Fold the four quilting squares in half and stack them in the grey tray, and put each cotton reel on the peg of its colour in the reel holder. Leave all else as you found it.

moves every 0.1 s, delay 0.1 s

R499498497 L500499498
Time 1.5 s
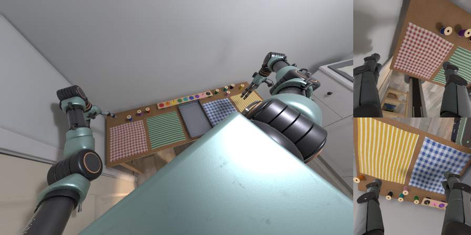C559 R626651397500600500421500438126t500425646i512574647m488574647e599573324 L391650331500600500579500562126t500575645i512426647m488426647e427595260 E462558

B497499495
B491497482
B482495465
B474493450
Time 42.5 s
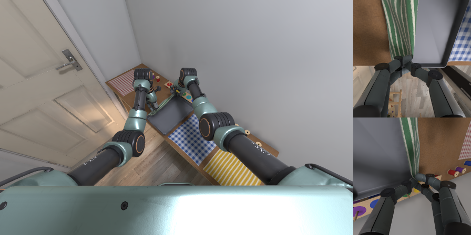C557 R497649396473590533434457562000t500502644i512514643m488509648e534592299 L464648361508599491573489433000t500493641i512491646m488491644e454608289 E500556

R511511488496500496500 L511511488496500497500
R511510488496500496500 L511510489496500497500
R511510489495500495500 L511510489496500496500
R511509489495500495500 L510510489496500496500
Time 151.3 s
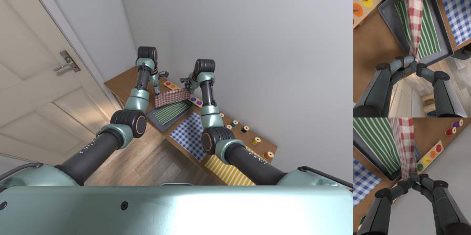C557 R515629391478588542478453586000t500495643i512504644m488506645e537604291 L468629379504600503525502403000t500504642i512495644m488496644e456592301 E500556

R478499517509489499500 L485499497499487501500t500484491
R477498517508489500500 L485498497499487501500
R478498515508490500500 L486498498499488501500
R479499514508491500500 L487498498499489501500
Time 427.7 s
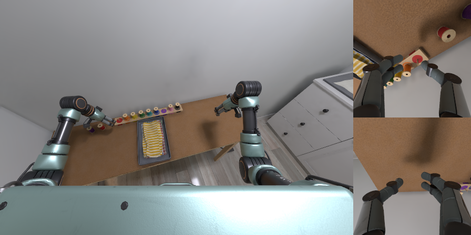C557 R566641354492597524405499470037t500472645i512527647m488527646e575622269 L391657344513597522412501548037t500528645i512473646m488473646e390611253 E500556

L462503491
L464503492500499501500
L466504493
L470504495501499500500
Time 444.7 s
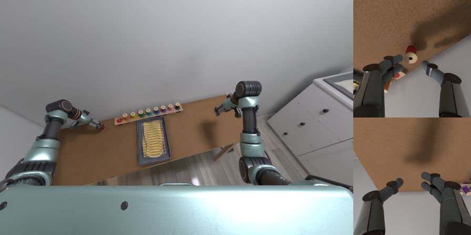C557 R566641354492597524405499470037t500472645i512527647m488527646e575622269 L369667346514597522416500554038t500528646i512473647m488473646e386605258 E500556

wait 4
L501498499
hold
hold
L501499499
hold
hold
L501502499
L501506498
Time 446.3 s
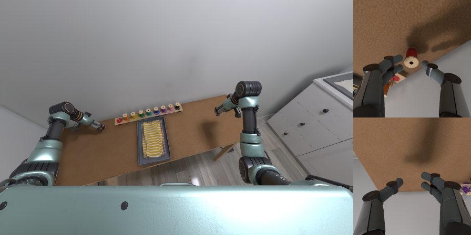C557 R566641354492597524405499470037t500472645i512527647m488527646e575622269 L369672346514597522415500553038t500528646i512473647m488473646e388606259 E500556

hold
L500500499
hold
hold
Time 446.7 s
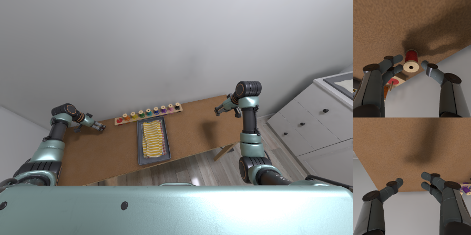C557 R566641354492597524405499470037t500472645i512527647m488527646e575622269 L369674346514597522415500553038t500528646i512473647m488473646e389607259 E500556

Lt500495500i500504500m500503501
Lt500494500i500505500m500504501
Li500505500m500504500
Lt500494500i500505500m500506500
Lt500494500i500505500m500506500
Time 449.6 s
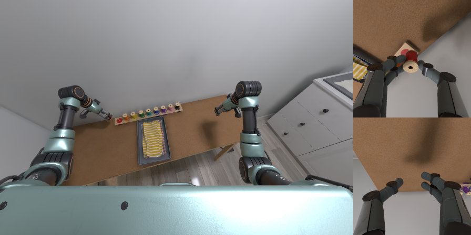C557 R566641354492597524404499470037t500472645i512527647m488527646e575622269 L388655356513597519418500558022t500519645i512479647m488481647e395608267 E500556

L520500509500502500500
L516501507
L510503504
L505503501
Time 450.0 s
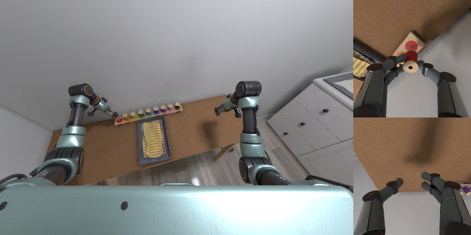C557 R566641353492597524405499470037t500472645i512527647m488527646e574622269 L395656360514597518420500559022t500519645i512479647m488481647e401610271 E500556

L502505499
L500507499
L500505499
hold
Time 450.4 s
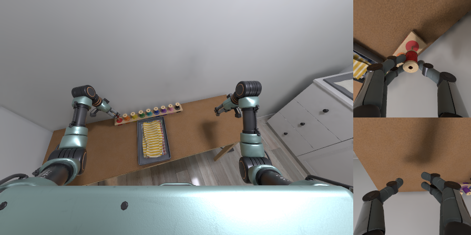C557 R566641353492597524405499470037t500472645i512527647m488527646e575622269 L396659360514597518420500559022t500519645i512479647m488481647e403611272 E500556

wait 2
L500500499
L500502499
L500504500
L500504500
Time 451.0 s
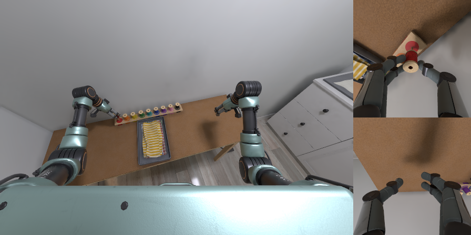C557 R566641353492597524405499470037t500472645i512527647m488527646e574622269 L396660360514597518419500559022t500519645i512479647m488481647e403611272 E500556

L501504500
L501504499
L500504498
L500505498
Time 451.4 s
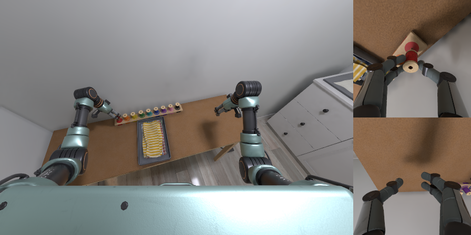C557 R566641353492597524405499470037t500472645i512527647m488527646e574622269 L396662361514597518419500559022t500519645i512479647m488481647e404611272 E500556

L500505499
L501504499
L501504499
L500505499
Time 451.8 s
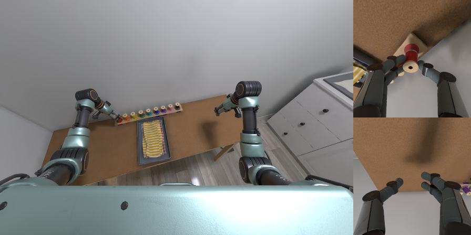C557 R566641353492597524405499470037t500472645i512527647m488527646e574622269 L396665361514597518420500559022t500519645i512479647m488481647e404612272 E500556

L500505499
L500504499
L500504499
L501504499
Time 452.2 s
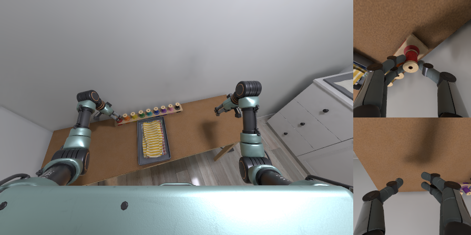C557 R566641353492597524405499470037t500472645i512527647m488527646e574622269 L396667361514597518419500559022t500519645i512479647m488481647e405612272 E500556

L501504499
L500504499
L500503499
L501501499
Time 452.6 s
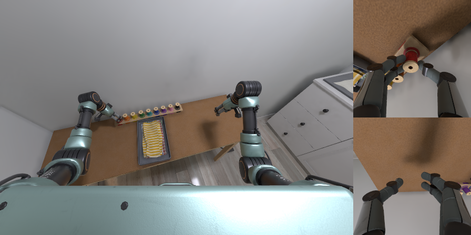C557 R566641353492597524405499470037t500472645i512527647m488527646e574622269 L396670361514597518420500559021t500519645i512479647m488481647e405612272 E500556

L500499499
L501499499
hold
hold
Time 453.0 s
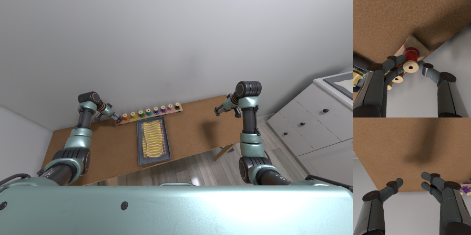C557 R566641354492597524405499470037t500472645i512527647m488527646e574622269 L396670361514597518420500559021t500519645i512479647m488481647e405612272 E500556

hold
hold
Lt500490497m500509497
Lt500495499i500505499m500504499
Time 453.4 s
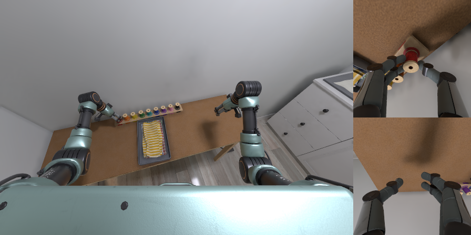C557 R566641354492597524405499470037t500472645i512527647m488527646e574622269 L396670361514597518419500559021t500519645i512479647m488481647e405612272 E500556

Lt500501500i500499500m500499500
Lt500501500i500498500m500498500
Lt500502500i500497500m500497500
Lt500503500i500496500m500496500
Lt500508499i500493500m500493500
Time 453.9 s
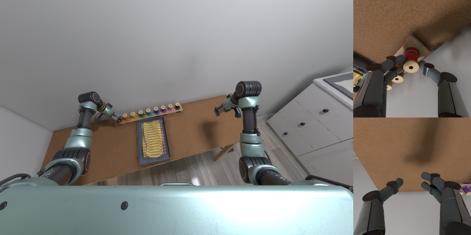C557 R566641354492597524405499470037t500472645i512527647m488527646e574622269 L396670361514597518419500559026t500521646i512477647m488479647e405612272 E500556

Li500496500
Lt500504500
hold
hold
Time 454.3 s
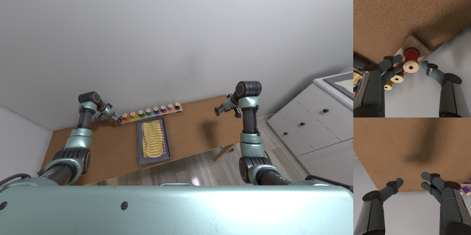C557 R566641353492597524405499470037t500472645i512527647m488527646e574622269 L396670361514597518419500559039t500528646i512472647m488473647e405612272 E500556

L500496499
L500491499
L500485499
L500481499
L500478498
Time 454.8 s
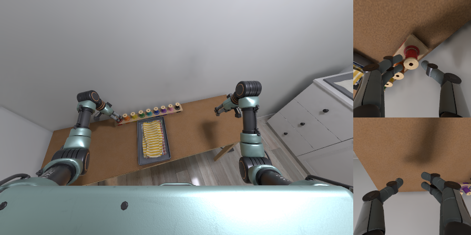C557 R566641353492597524405499470037t500472645i512527647m488527646e574622269 L396667361514597518419500559039t500528646i512472647m488472647e404612272 E500556

L500475496
L498475490500501500500
L496474483
L494476479499500500500
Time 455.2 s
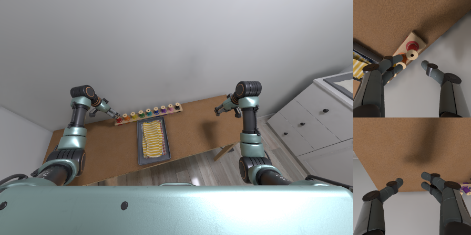C557 R566641353492597524405499470037t500472645i512527647m488527646e574622269 L395657359513597518420500560039t500528646i512472647m488472647e401611270 E500556

L493478477497500501500
L493481476495500501500
L493483474494500502500
L493483473494500502500
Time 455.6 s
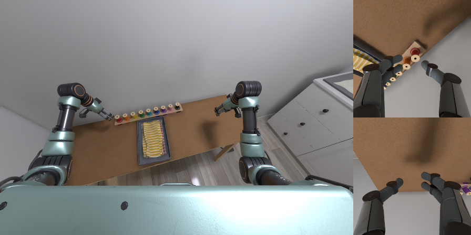C557 R566641354492597524405499470037t500472645i512527647m488527646e575622269 L393647349512598515420501560039t500528646i512472647m488472647e393609264 E500556

L492484471494500501500
L492485470494500501500
L491487469494500502500
L492490471494500502500
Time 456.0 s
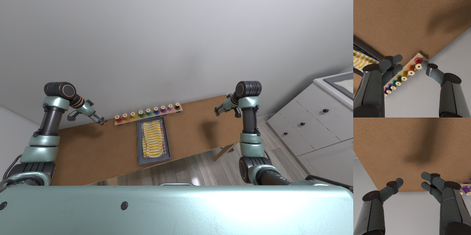C557 R566641354492597524405499470037t500472645i512527647m488527646e575622269 L389640335509599505420504559039t500528646i512472647m488472647e382602255 E500556

L493492472495500501500
L493494474496500501500
L493496475496500501500
L494497478496500500500
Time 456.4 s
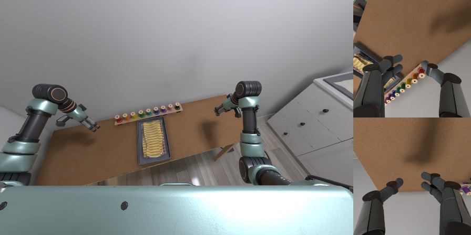C557 R566641354492597524405499470037t500472645i512527647m488527646e575622269 L386638325507600499419506559039t500528646i512472647m488472647e375596248 E500556

L496498483497500500500
L498499489
L500499495
hold
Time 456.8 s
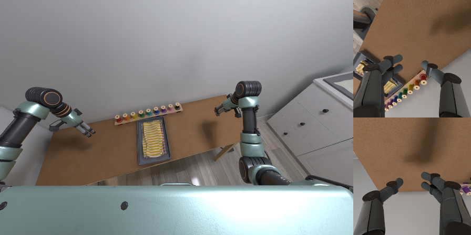C557 R566641354492597524405499470037t500472645i512527647m488527646e575622270 L384637318506600495419508559039t500528646i512472647m488472647e370588243 E500556

hold
hold
hold
hold
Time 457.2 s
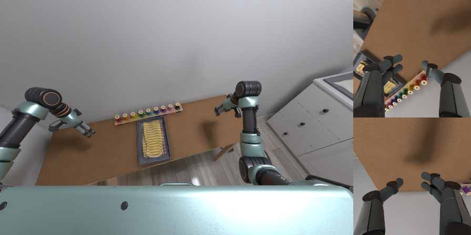C557 R566641354492597524405499470037t500472645i512527647m488527646e575622269 L384637318506600495419508559039t500528646i512472647m488472647e370588242 E500556

hold
hold
hold
hold
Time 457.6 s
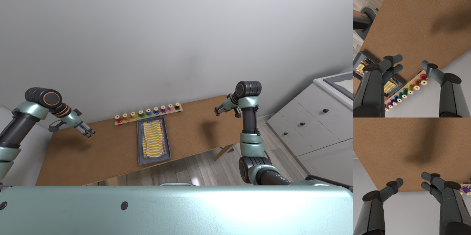C557 R566641354492597524405499470037t500472645i512527647m488527646e575622269 L384637318506600495419508559039t500528646i512472647m488472647e370588242 E500556

done
